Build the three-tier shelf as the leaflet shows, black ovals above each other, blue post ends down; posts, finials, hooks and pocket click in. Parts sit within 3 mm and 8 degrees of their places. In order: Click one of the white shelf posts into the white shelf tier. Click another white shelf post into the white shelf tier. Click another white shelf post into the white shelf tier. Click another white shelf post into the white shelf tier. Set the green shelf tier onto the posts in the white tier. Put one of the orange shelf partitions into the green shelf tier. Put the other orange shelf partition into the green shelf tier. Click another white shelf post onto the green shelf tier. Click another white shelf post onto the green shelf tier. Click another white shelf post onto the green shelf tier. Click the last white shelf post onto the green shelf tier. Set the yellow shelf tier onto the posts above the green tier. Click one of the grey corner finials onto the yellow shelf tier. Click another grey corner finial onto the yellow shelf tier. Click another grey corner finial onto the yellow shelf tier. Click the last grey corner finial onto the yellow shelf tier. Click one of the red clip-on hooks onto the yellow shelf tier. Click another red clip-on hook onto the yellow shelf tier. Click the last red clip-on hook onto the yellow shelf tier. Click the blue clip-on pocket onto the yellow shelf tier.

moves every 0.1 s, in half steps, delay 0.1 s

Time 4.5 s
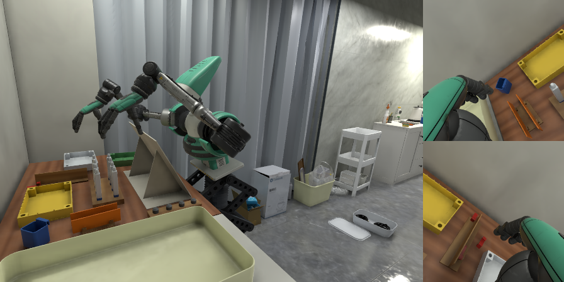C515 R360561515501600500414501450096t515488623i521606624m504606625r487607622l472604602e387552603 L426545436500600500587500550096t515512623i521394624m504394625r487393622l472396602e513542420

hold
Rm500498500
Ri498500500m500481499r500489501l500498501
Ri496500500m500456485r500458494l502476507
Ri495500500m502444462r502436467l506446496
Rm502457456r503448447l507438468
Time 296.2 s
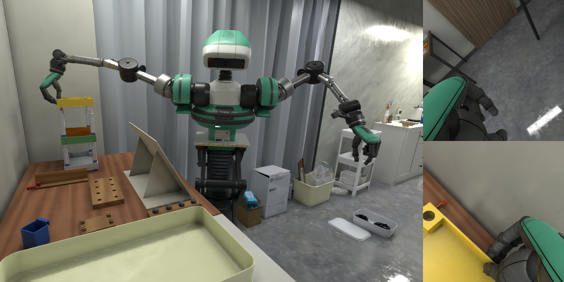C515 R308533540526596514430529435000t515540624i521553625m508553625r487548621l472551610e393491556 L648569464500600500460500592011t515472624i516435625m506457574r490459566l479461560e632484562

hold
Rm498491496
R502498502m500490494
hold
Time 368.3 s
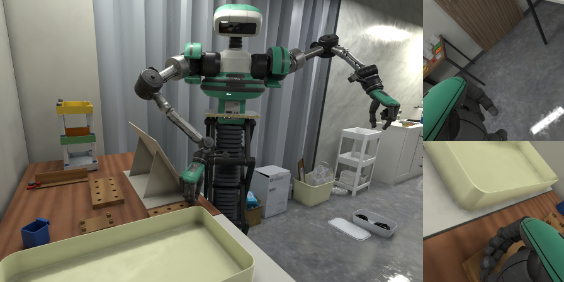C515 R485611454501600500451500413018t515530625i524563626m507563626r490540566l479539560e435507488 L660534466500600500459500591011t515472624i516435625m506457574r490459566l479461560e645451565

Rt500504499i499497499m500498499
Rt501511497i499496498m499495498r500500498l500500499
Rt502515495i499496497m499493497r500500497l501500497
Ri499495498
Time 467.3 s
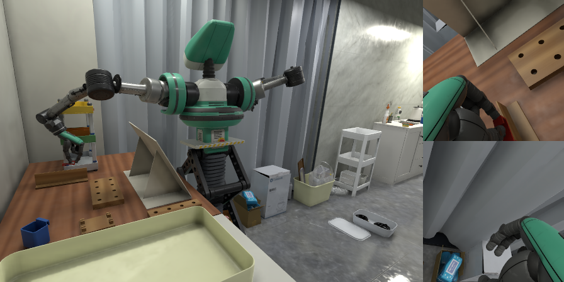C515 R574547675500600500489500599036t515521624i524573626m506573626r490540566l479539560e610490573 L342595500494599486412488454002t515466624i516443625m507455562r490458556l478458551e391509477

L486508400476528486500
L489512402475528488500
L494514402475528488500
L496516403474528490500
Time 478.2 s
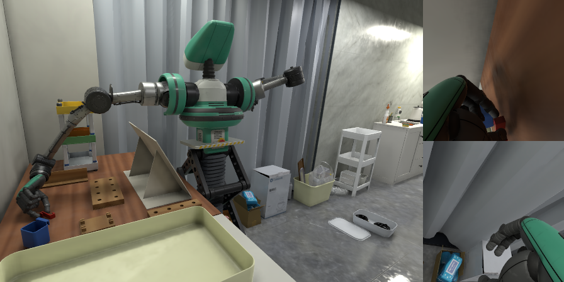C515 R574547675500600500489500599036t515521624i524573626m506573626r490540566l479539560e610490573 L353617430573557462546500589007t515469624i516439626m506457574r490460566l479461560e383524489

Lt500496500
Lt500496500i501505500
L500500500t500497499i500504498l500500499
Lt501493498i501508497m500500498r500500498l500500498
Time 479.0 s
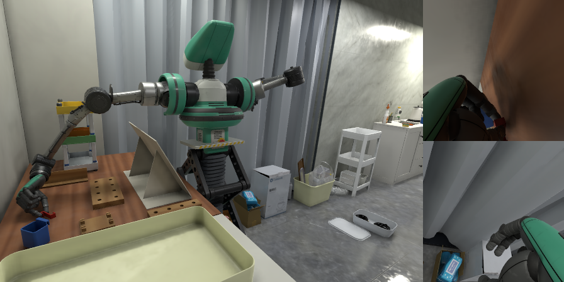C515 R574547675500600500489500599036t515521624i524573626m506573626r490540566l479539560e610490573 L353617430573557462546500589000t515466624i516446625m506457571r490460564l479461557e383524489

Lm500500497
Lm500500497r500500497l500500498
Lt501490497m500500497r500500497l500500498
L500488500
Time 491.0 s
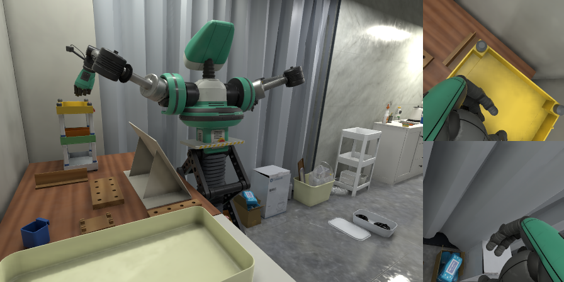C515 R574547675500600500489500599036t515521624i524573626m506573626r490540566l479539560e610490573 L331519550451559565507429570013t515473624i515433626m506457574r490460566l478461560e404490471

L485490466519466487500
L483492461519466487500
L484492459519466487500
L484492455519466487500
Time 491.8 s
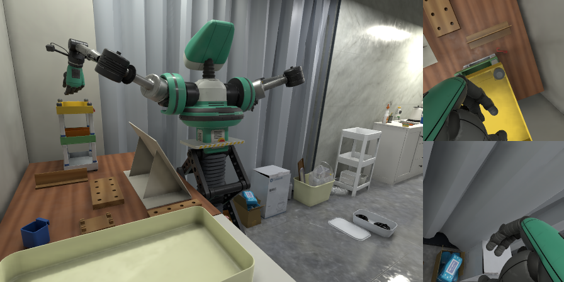C515 R574547675500600500489500599036t515521624i524573626m506573626r490540566l479539560e610490573 L323516532432552552465415540013t515473624i515433626m506457574r490460566l478461560e408491468

L483504434516464490500
L483508434516464490500
L482510431516464490500
L484516431517462488500
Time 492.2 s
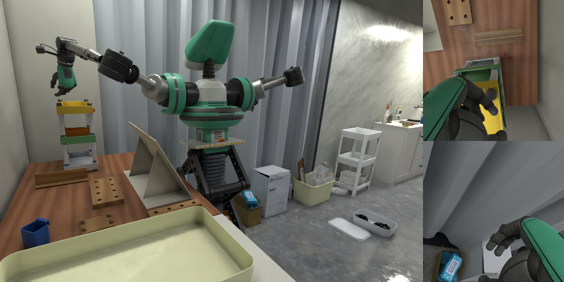C515 R574547675500600500489500599036t515521624i524573626m506573626r490540566l479539560e610490573 L320518518424552539451415519013t515473624i515433626m506457574r490460566l478461560e412491466

L484522431517462488500
L485526433517464488500
L486530436517464488500
L488536441517464488500e504516491
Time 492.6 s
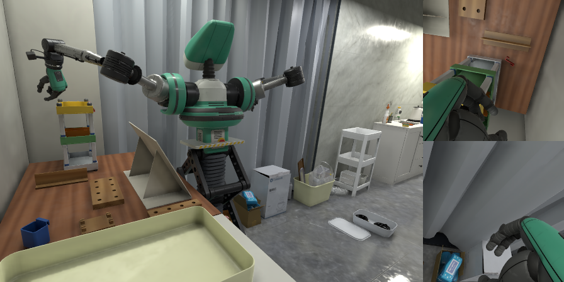C515 R574547675500600500489500599036t515521624i524573626m506573626r490540566l479539560e610490573 L316522504420555526442419495013t515473624i515433626m506457574r490460566l478461560e414492464

L488540446517464488500
L489544453518464486500
L492548456517466484500
L491552463517466484500
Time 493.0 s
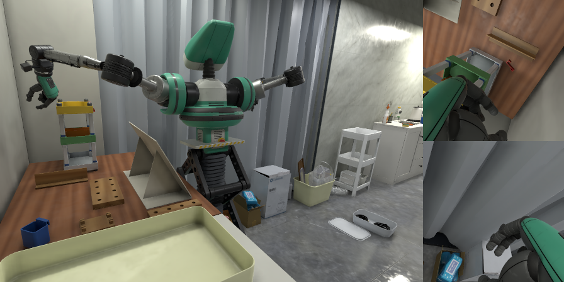C515 R574547675500600500489500599036t515521624i524573626m506573626r490540566l479539560e610490573 L314531492421560513439426470013t515473624i515433626m506457574r490460566l478461560e415495462

L490554469517466484500
L492556476517466484500
L493556481517466484500
L493558486518466482500
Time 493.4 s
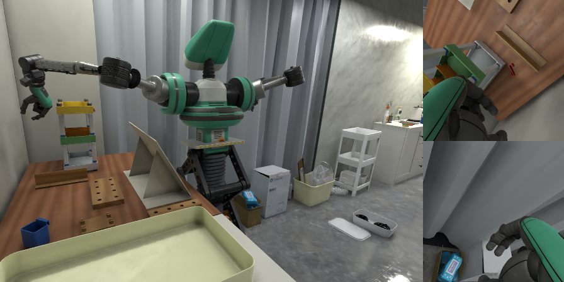C515 R574547675500600500489500599036t515521624i524573626m506573626r490540566l479539560e610490573 L313542486427568503441438447013t515473624i515433626m506457574r490460566l478461560e413498462

L494558490518466482500
L493560497518468482500e480524506
L494560504516468481500e479524508
L494560508516468481500
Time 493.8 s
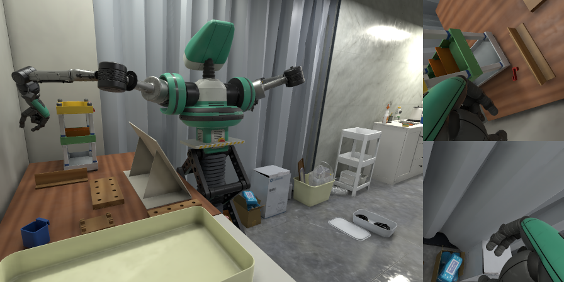C515 R574547675500600500489500599036t515521624i524573626m506573626r490540566l479539560e610490573 L312555484436577496449454427013t515473624i515433626m506457574r490460566l478461560e409501463

L494558513517468479500
L494558517517468479500
L494560522515468478500
L494560526515468478500
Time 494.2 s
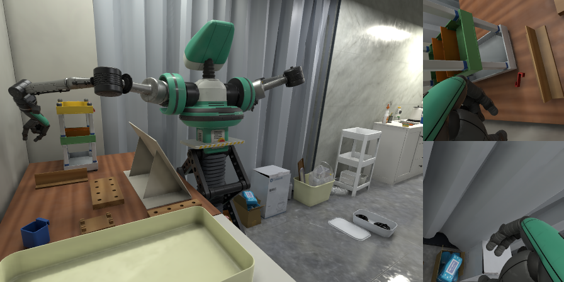C515 R574547675500600500489500599036t515521624i524573626m506573626r490540566l479539560e610490573 L311568487450586492462470413013t515473624i515433626m506457574r490460566l478461560e404505466

L494558531515468478500
L495558533515468478500
L494558537515468478500
L494558541513470477500
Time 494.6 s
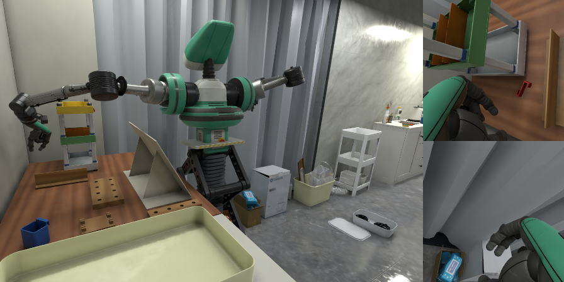C515 R574547675500600500489500599036t515521624i524573626m506573626r490540566l479539560e610490573 L310580493466594492479484403013t515473624i515433626m506457574r490460566l478461560e398509470

L494558546514470476500
L495558548514470476500
L496558549513470477500
L497546539509478482500
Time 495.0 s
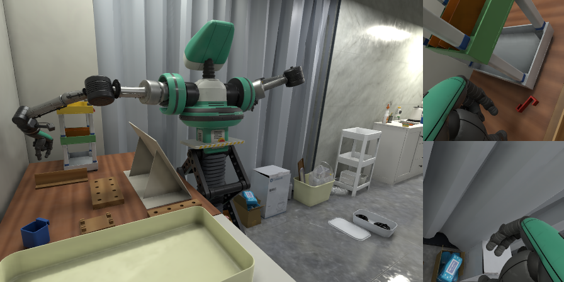C515 R574547675500600500489500599036t515521624i524573626m506573626r490540566l479539560e610490573 L309591501482598496496495400013t515473624i515433626m506457574r490460566l478461560e391514477

L499524520504488491500
hold
hold
L500498500
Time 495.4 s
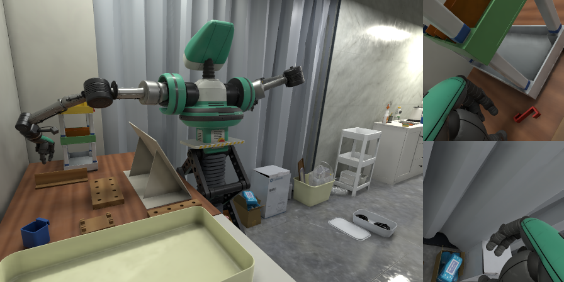C515 R573547675500600500489500599036t515521624i524573626m506573626r490540566l479539560e610490573 L309597506491600499507499400013t515473624i515433626m506457574r490460566l478461560e388517480

L499502502500500500500
L499520511500496496500
L498540519503490490500
L498554523502488487500
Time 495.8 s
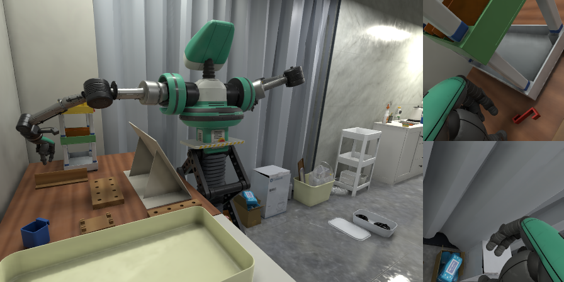C515 R574547675500600500489500599036t515521624i524573626m506573626r490540566l479539560e610490573 L310600507493600499508499400013t515473624i515433626m506457574r490460566l478461560e387517481

L498558523503488490500
L499554517501492494500
L499548506
L499540502
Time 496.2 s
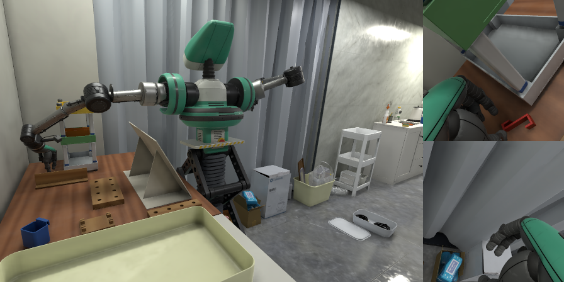C515 R573547675500600500489500599036t515521624i524573626m506573626r490540566l479539560e610490573 L309611511499600500515500401013t515473624i515433626m506457574r490460566l478461560e382522489

L500534500500500500500
L500520500
L501508498
hold
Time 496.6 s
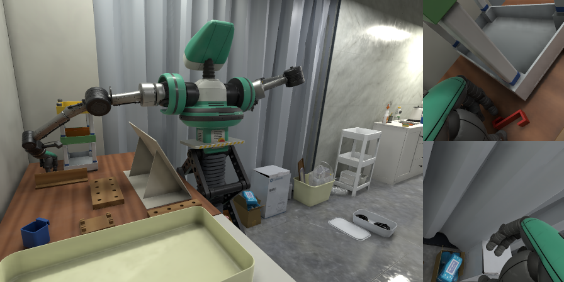C515 R573547675500600500489500599036t515521624i524573626m506573626r490540566l479539560e610490573 L309616511500600500515500401013t515473624i515433626m506457574r490460566l478461560e380526495

Lt500498501i500504500
Lt500496501i500506500
Lt500496500i500506500
Lt500494500i501507500
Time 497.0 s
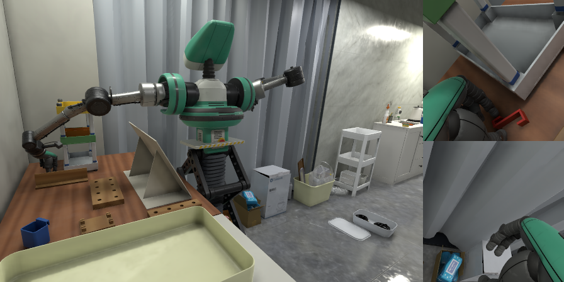C515 R574547675500600500489500599036t515521624i524573626m506573626r490540566l479539560e610490573 L309616511499600500515500401009t515471625i515437626m506457574r490460566l478461560e380526495

Lt500494500i501507500
Lt500495500i501507500
L500500500t500494499i501507499
Lt500496498
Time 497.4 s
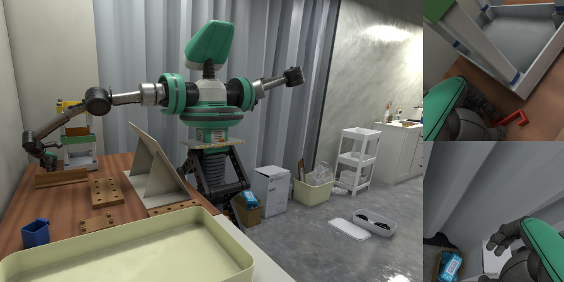C515 R574547675500600500489500599036t515521624i524573626m506573626r490540566l479539560e610490573 L309616511499600500515500401001t515466625i516443626m506457574r490460566l478461560e380526495

Lt501491497i501509496m500500498r500500498l501499498
Lt501489496i501511495m500500497r500500497
Lm500500497l501500497
Lt501488496i502511496m500500497r500500497l501500497
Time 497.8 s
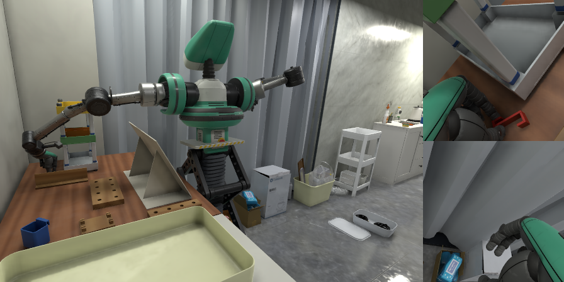C515 R573547675500600500489500599036t515521624i524573626m506573626r490540566l479539560e610490573 L309617511499600500515500401000t515465624i516445626m506457572r490460564l479460558e380526495

Lt501489497m500500497r500500497
Lm500500497l500500498
Lm500500497r500500497l500500498
hold
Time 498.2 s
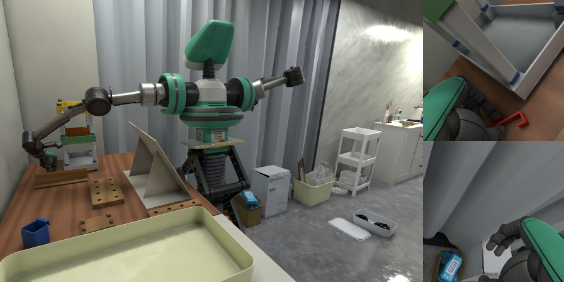C515 R574547675500600500489500599036t515521624i524573626m506573626r490540566l479539560e610490573 L309617511499600500515500401000t515465624i516444626m506456568r490460561l479461555e380526495

L500486500m500500497r500499497l500499498
L500462500
L503444495
L509440486500504500500t502489497m500499498r500499498l500499498
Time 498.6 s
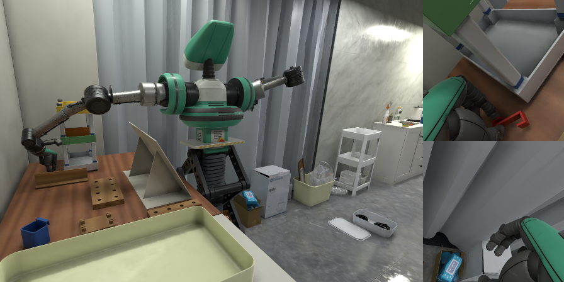C515 R573547675500600500489500599036t515521624i524573626m506573626r490540566l479539560e610490573 L309612511499600500515500401000t515465624i516444626m506456565r490459558l478460553e381524493

L523440471500514500500
L539438452501524498500
L551438436501532498500m500499499r499498499l500499499
L556446429501538498500e533480458
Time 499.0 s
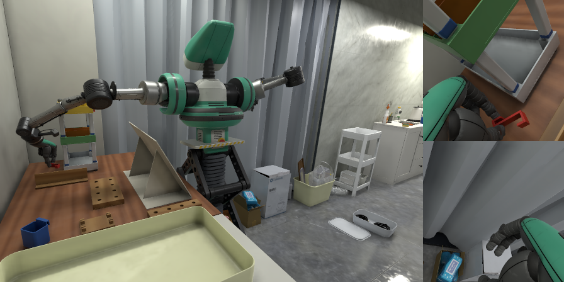C515 R573547675500600500489500599036t515521624i524573626m506573626r490540566l479539560e610490573 L315600504499600500504500400000t515465624i516444626m507455564r490459556l478459551e386518483

L559458428501540498500e528488465
L559466433501540498500
L559472437501540498500
L555478440499542497500
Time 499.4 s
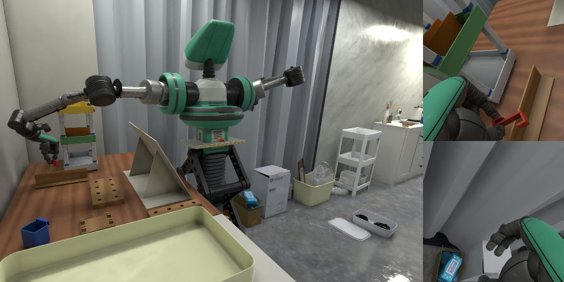C515 R574547675500600500489500599036t515521624i524573626m506573626r490540566l479539560e610490573 L326591491498600500477500403000t515465624i516444626m507454563r490457556l478458551e393514474

L553482441499542497500
L551484445501542498500
L547488447501540498500
L545492448499540497500
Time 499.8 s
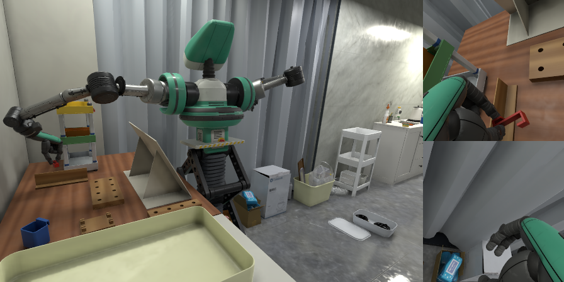C515 R573547675500600500489500599036t515521624i524573626m506573626r490540566l479539560e610490573 L337588479498600500450500413000t515465624i516444626m507454563r490457556l478458551e397511471

L541496451499540497500
L538498454501540498500e508500493
L536500457501540498500
L533502458501540498500
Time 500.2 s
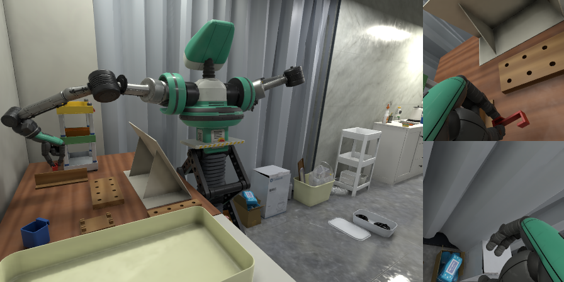C515 R573547675500600500489500599036t515521624i524573626m506573626r490540566l479539560e610490573 L345587469499600501428500430000t515465624i516444626m507454563r490457556l478458551e399509469

L531504459499540497500
L529508463498540499500
L525510466498540499500
L522510468500540500500
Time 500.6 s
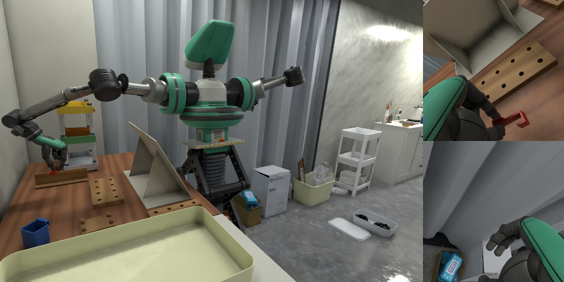C515 R574547675500600500489500599036t515521624i524573626m506573626r490540566l479539560e610490573 L351588461499600500412500453000t515465624i516444626m507454563r490457556l478458551e401508468

L518512471501540498500
L517516473500538500500
L514518476500540500500
L510520478500540500500e504502497
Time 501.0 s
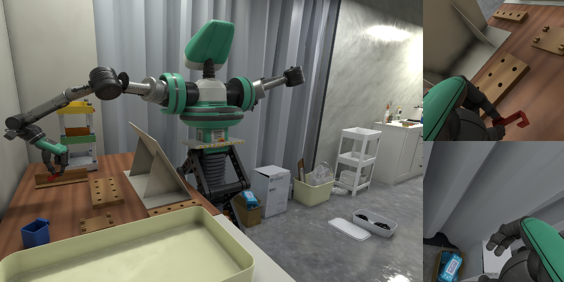C515 R574547675500600500489500599036t515521624i524573626m506573626r490540566l479539560e610490573 L355591456500600501402500479000t515465624i516444626m507454563r490457556l478458551e401507468

L506522483500540500500
L505524485500538500500
L502526486498540499500
L500528487498540499500
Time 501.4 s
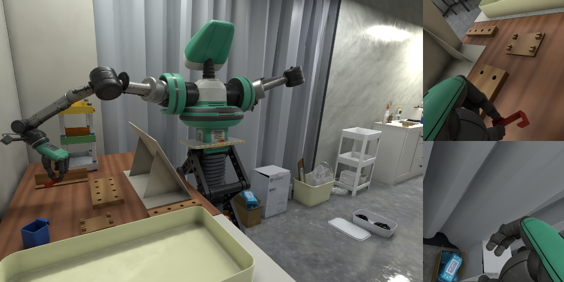C515 R574547675500600500489500599036t515521624i524573626m506573626r490540566l479539560e610490573 L357596452500600501400500507000t515465624i516444626m507454563r490457556l478458551e402507468

L496530489500540500500
L494530488500540500500
L491532491500540500500
L488532492500538500500
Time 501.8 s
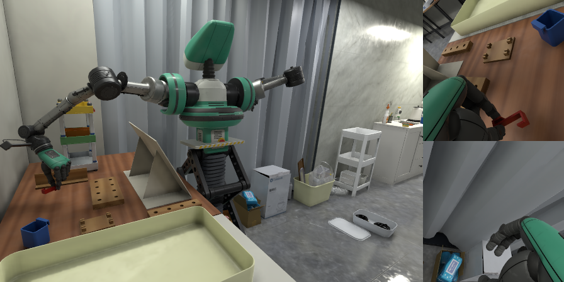C515 R574547675500600500489500599036t515521624i524573626m506573626r490540566l479539560e610490573 L356602449501600501406500535000t515465624i516444626m507454563r490457556l478458551e400507469

L488534492500538500500e496508505
L486532493499538502500e494510504
L487534496499532502500e490512506
L491538496499520502500
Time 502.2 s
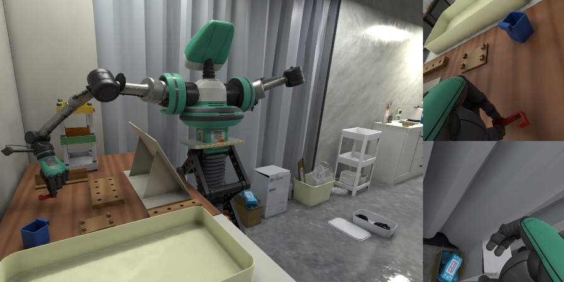C515 R573547675500600500489500599036t515521624i524573626m506573626r490540566l479539560e610490573 L353609448500600500419500559000t515465624i516444626m507454563r490457556l478458551e398509470

L496538498500510500500
L498530499
L500518500
L500508500
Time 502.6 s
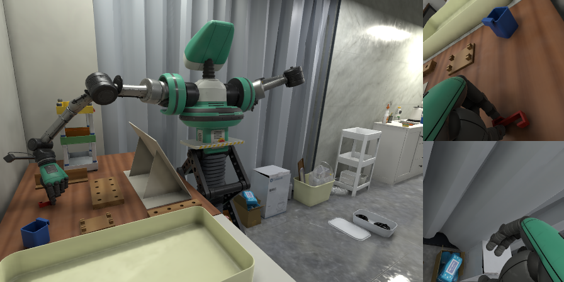C515 R573547675500600500489500599036t515521624i524573626m506573626r490540566l479539560e610490573 L352616448501600500423500564000t515465624i516444626m507454563r490457556l478458551e395512473

hold
hold
Lt502491498i501508498
Lt500497499i500503499
Lt500501500i500499500
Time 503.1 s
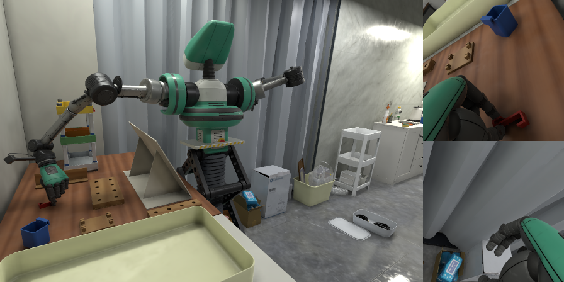C515 R574547675500600500489500599036t515521624i524573626m506573626r490540566l479539560e610490573 L352617448500600500423500564000t515465625i516444626m507454563r490457556l478458551e394512473

Lt500502500
Lt500502500i500498500
Lt500502500i500498500
Lt500505500i499493500m500500502r500501501l500501501
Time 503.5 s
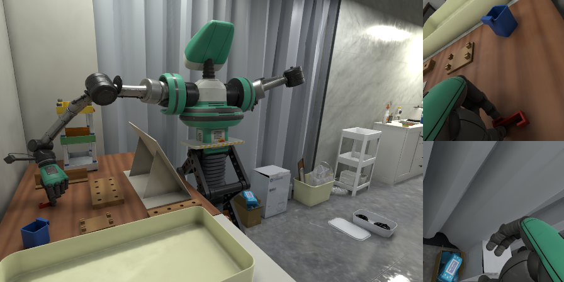C515 R574547675500600500489500599036t515521624i524573626m506573626r490540566l479539560e610490573 L352617448500600500423500564004t515467625i516442626m507454563r490457556l478458551e394512473

Lt500506500i499492500m500499504r500501502l501503503
Lt500504500m500501505r500502506l501503506
Lm500502507r500501504l501501504
Lr501503504l500500502
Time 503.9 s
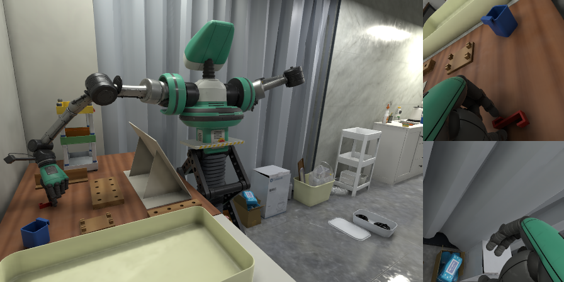C515 R574547675500600500489500599036t515521624i524573626m506573626r490540566l479539560e610490573 L352617448500600500423500564013t515472625i515435626m507454567r490458558l478461553e394512473

Lr500502503l500500502
L500500500499500502500m500500502r500501503
L501500503492500507500m500500502r500500502
L503500504487502514500r500500502l501500502
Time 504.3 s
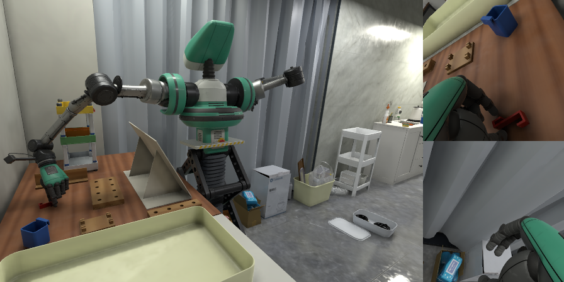C515 R574547675500600500489500599036t515521624i524573626m506573626r490540566l479539560e610490573 L352617448500600500423500564013t515473625i515434626m507456572r490461563l478461557e394512473

L505500504480502519500m500500502r500500502
L505498504474502523500
L504500506473502525500r500499501l500500501
L504500506472502526500
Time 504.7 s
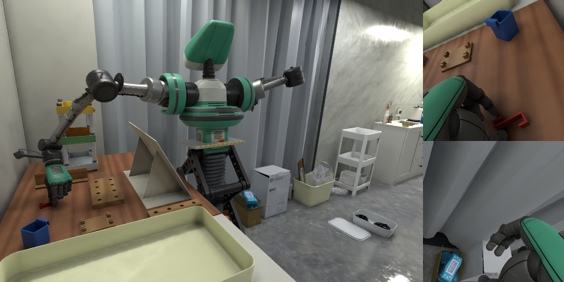C515 R574547675500600500489500599036t515521624i524573626m506573626r490540566l479539560e610490573 L352617448488598487424500565013t515473625i515434626m507457574r490461565l479461559e396509472

L505502504472502526500e499494502
L504502506472502526500
L504502506472502526500
L505502504472502526500
